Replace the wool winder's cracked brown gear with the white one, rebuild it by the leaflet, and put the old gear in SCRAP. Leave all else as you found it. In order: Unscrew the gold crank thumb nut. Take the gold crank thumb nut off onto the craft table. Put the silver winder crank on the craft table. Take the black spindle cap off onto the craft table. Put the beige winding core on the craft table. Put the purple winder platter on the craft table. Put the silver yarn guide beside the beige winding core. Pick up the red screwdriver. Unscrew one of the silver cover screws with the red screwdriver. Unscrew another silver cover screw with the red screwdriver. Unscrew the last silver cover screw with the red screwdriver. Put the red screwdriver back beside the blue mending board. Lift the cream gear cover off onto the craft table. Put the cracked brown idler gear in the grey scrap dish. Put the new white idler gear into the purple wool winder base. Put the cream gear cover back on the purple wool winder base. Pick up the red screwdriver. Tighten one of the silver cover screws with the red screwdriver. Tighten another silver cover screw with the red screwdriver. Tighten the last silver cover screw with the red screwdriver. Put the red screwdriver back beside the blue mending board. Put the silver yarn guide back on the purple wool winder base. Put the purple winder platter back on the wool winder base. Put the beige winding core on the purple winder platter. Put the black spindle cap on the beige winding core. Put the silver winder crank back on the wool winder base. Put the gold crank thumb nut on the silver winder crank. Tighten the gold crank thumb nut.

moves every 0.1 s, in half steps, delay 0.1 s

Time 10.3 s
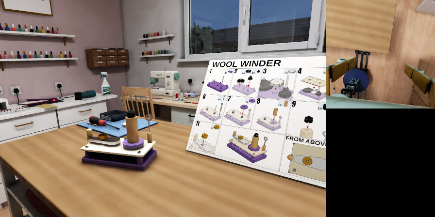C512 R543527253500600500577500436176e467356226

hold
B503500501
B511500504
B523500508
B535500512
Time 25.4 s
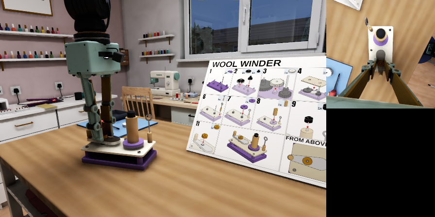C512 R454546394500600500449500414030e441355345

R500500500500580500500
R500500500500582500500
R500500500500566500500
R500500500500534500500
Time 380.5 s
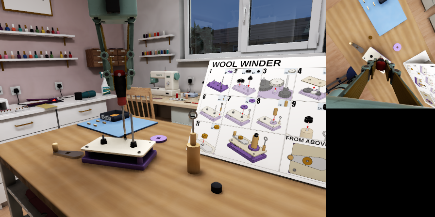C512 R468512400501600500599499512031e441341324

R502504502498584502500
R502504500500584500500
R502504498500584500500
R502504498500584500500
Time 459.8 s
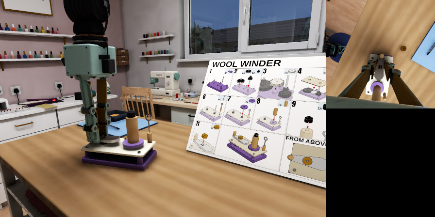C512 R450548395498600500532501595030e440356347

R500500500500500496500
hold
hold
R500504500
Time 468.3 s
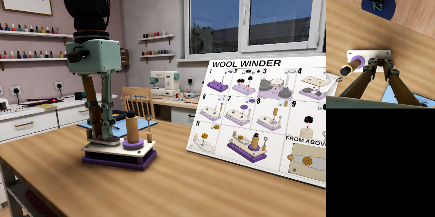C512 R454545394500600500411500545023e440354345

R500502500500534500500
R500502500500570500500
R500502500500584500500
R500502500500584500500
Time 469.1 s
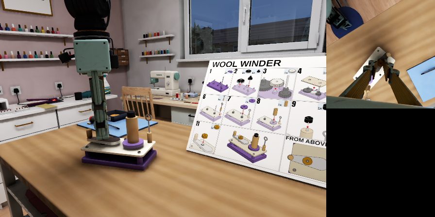C512 R454545394500600500485500599023e440354345

R500502500500584500500
R500502500500584498500
R500502500500584500500
R500502500500586500500
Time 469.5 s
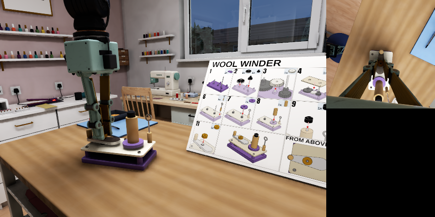C512 R454545394501600500545500589023e440354345

R500500500500586500500
R500500500500584500500
R500500500502582500500
R500500500502584500500
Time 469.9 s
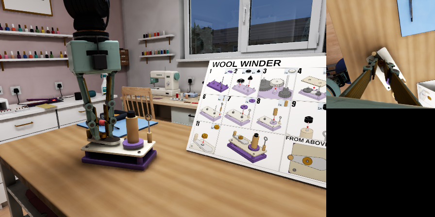C512 R454545394500600500589500545023e440354345

R500500500498584500500
R500502500500584500500
R500502500500584500500
R500500500500584500500
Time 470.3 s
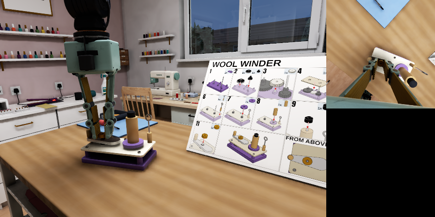C512 R454545394500600500599500485023e440354345

R500500500500584502500
R500500500500584500500
R500500500500584500500
R500500500500584500500
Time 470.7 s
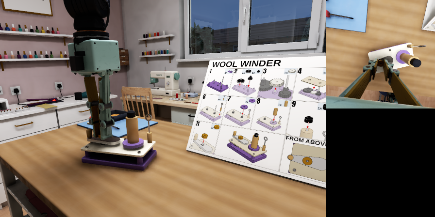C512 R454545394500600500571500430023e440354345

R500500500500584500500
R500500500500584500500
R500500500500584500500
R500500500500584500500
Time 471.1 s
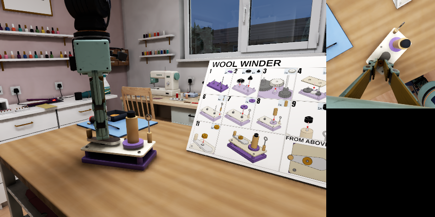C512 R454545394500600500517500401023e441354345

R500500500500584500500
R500500500502584502500
R500500500500584500500
R500500500500584500500
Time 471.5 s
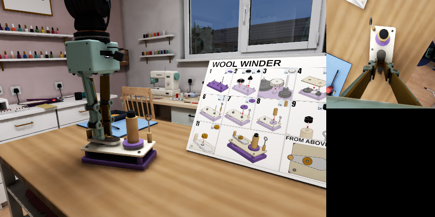C512 R454545394500600500456500410023e441354345

R500500500500586500500
R500500500500584500500
R500500500500584500500
R500500500500584500500
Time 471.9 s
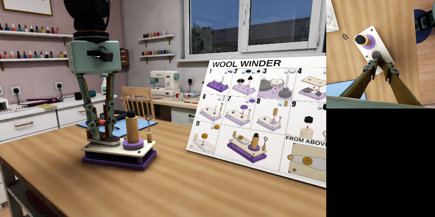C512 R454545394500600500412500452023e440354345

R500500500500584500500
R500500500500574500500
R500500500502544500500
R500500500500514500500
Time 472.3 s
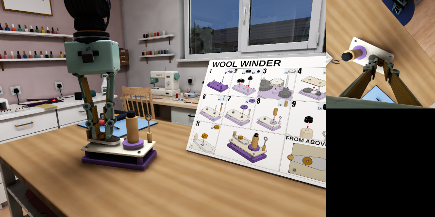C512 R454545394500600500400500507023e441354345

hold
hold
R500500500500500500510
R500500500500502500507
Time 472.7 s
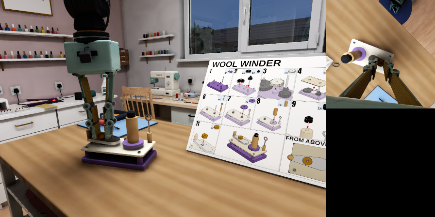C512 R454545394500600500400500509023e441354345

hold
hold
hold
hold
R500500500500490500500
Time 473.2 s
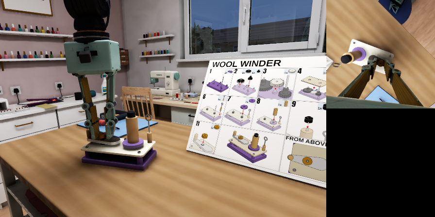C512 R454545394500600500400500510030e440354345

R500502500500458500500
R500500500500430500500
R500500500500420500500
R500500500500420500500
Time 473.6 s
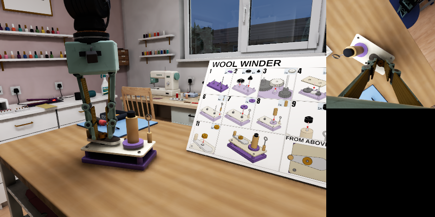C512 R454546394500600500402500482030e441354345

R500500500500418500500
R500500500500418500500
R500500500500418500500
R500500500500420500500
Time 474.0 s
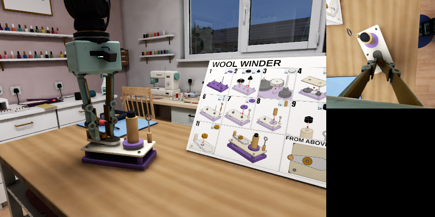C512 R454545394500600500429500430030e441354345

R500500500500420500500
R500500500500418500500
R500500500500418500500
R500500500500418500500
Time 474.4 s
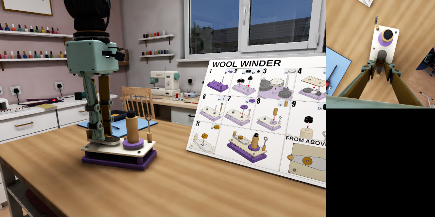C512 R454546394500600500481500402030e441354345

R500500500500420500500
R500500500500420500500
R500500500500418500500
R500500500500418500500
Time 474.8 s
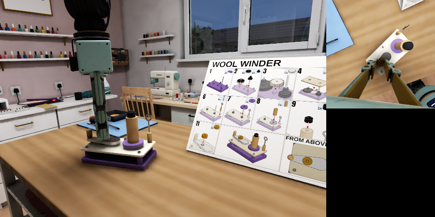C512 R454546394500600500540500408030e441354345

R500500500500420500500
R500500500500420500500
R500500500500418500500
R500500500500418500500
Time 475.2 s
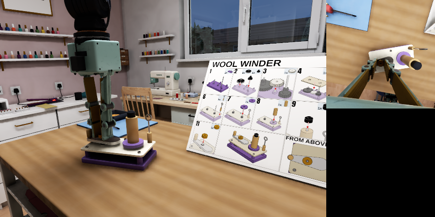C512 R454546394500600500585500448030e441354345

R500500500500420500500
R500500500500420500500
R500500502500418500500
R500500500500418500500
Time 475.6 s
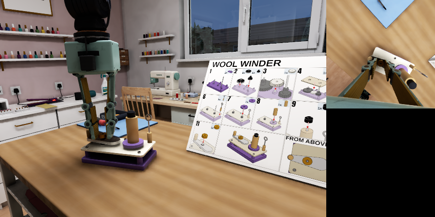C512 R454546394500600500600500505030e441354345

R500500500500420500500
R500500500502420500500
R500500500502418500500
R500500500500418500500
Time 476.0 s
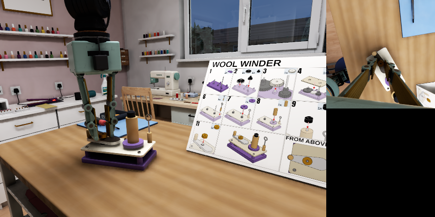C512 R454546394500600500579500561030e441354345

R500500500500418500500
R500500500500420500500
R502500500500420500500
R500500500500418500500
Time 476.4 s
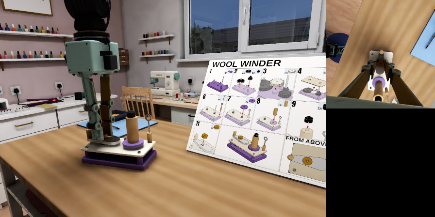C512 R454546394500600500530500595030e441354345

R500500500500418500500
R500500500500420500500
R500500500500420500500
R500500500500422500500
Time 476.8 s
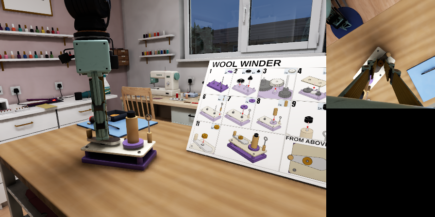C512 R454546394500600500471500596030e441355345

R500500500500446500500
R500500500500478500470
R500500500500496500500
hold
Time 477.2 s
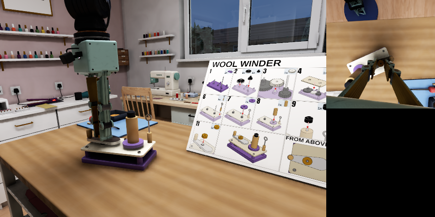C512 R454546394500600500436500577030e441355345

hold
hold
hold
R500500500500502500500
R500500500500528500500
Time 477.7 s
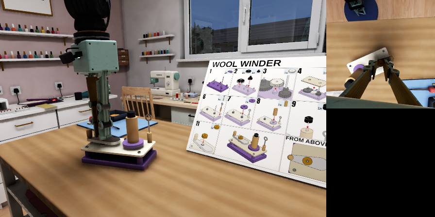C512 R454546394500600500436500577023e441355345

R500500500500560500500
R500500500500578500500
R500500500500582500500
R500500500500582500500
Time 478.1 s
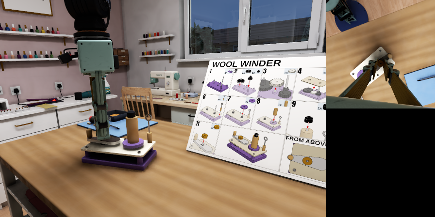C512 R454546394500600500468500595023e441355345

R500500500500580500500
R500500500500580500500
R500500500500582500500
R500500500500582500500
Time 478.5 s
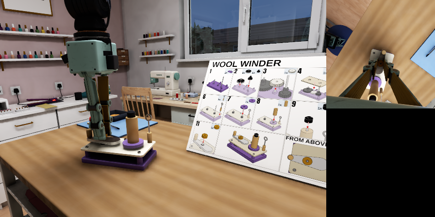C512 R454546394500600500527500596023e441354345

R500500500500582500500
R500500500500582500500
R500500500500582500500
R500500500500582500500
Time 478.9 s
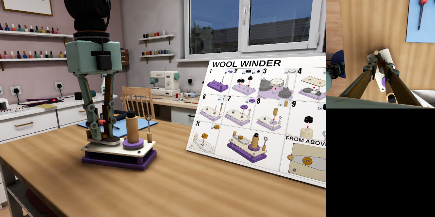C512 R454546394500600500577500563023e441354345

R500500500500580500500
R500500500500580500500
R500500500500582500500
R500500500500582500500
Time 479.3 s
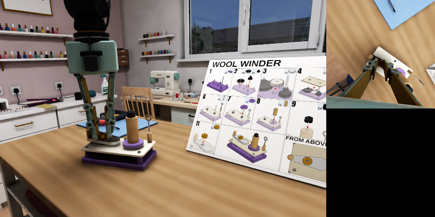C512 R454546394500600500600500508023e441354345

R500500500500582500500
R500500500500582500500
R500500500500582500500
R500500500500582500500
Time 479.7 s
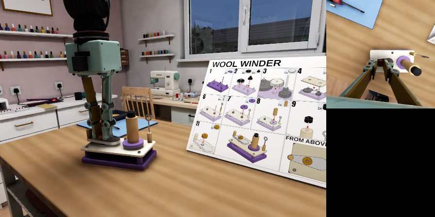C512 R454546394500600500586500450023e440354345

R500500500500580500500
R500500500500580500500
R500500500500582500500
R500500500500582500500
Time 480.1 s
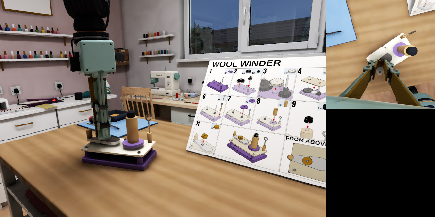C512 R454546394500600500543500410023e440354345

R500500500500582502500
R500500500500582500500
R500500500500582500500
R500500500500580500500
